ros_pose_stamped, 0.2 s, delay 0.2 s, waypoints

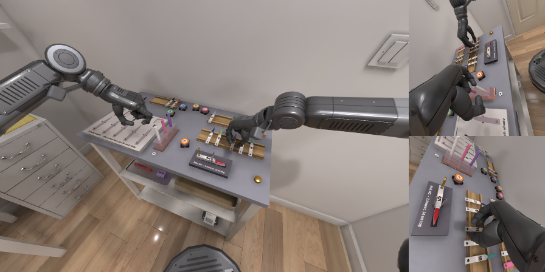R 470 -185 65, 2 1 -100, 81 58 2, 17, tips 15 31 124, 24 63 126, 7 63 125, -10 40 66, -22 39 60. L 523 154 140, 0 -5 -100, 6 100 -5, 13, tips 17 -27 106, 18 -67 107, 7 -43 74, -9 -40 66, -21 -39 59. Base. Head -8 38. Camera 141 -13 448, 70 -11 -71, -14 -99 2
right_pose: {position: {x: 0.4698, y: -0.1848, z: 0.0652}, orientation: {x: 0.457, y: 0.889, z: 0.010, w: 0.007}}
right_gripper: {position: 0.0166}
right_thumb: {thumb_x: 0.0150, thumb_y: 0.0313, thumb_z: 0.1245}
right_index: {index_x: 0.0240, index_y: 0.0631, index_z: 0.1256}
right_middle: {middle_x: 0.0068, middle_y: 0.0626, middle_z: 0.1249}
right_ring: {ring_x: -0.0097, ring_y: 0.0402, ring_z: 0.0660}
right_little: {little_x: -0.0217, little_y: 0.0388, little_z: 0.0596}
left_pose: {position: {x: 0.5232, y: 0.1539, z: 0.1400}, orientation: {x: -0.031, y: -0.999, z: 0.027, w: 0.001}}
left_gripper: {position: 0.0127}
left_thumb: {thumb_x: 0.0173, thumb_y: -0.0274, thumb_z: 0.1062}
left_index: {index_x: 0.0175, index_y: -0.0668, index_z: 0.1075}
left_middle: {middle_x: 0.0066, middle_y: -0.0433, middle_z: 0.0740}
left_ring: {ring_x: -0.0095, ring_y: -0.0399, ring_z: 0.0661}
left_little: {little_x: -0.0215, little_y: -0.0395, little_z: 0.0591}
base: {forward: 0.0000, left: 0.0000, turn_left: 0.000}
head: {pan: -0.140, tilt: 0.662}

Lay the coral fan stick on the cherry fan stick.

right_pose: {position: {x: 0.4800, y: -0.2123, z: 0.0531}, orientation: {x: 0.333, y: 0.943, z: 0.015, w: 0.004}}
right_gripper: {position: 0.0167}
right_thumb: {thumb_x: 0.0152, thumb_y: 0.0313, thumb_z: 0.1245}
right_index: {index_x: 0.0240, index_y: 0.0630, index_z: 0.1257}
right_middle: {middle_x: 0.0068, middle_y: 0.0620, middle_z: 0.1252}
right_ring: {ring_x: -0.0098, ring_y: 0.0402, ring_z: 0.0661}
right_little: {little_x: -0.0215, little_y: 0.0388, little_z: 0.0595}
left_pose: {position: {x: 0.5235, y: 0.1544, z: 0.1394}, orientation: {x: -0.030, y: -0.999, z: 0.028, w: 0.001}}
left_gripper: {position: 0.0122}
left_thumb: {thumb_x: 0.0172, thumb_y: -0.0276, thumb_z: 0.1063}
left_index: {index_x: 0.0168, index_y: -0.0663, index_z: 0.1074}
left_middle: {middle_x: 0.0066, middle_y: -0.0433, middle_z: 0.0741}
left_ring: {ring_x: -0.0095, ring_y: -0.0398, ring_z: 0.0661}
left_little: {little_x: -0.0213, little_y: -0.0395, little_z: 0.0592}
base: {forward: 0.0003, left: -0.0002, turn_left: 0.000}
head: {pan: -0.139, tilt: 0.661}
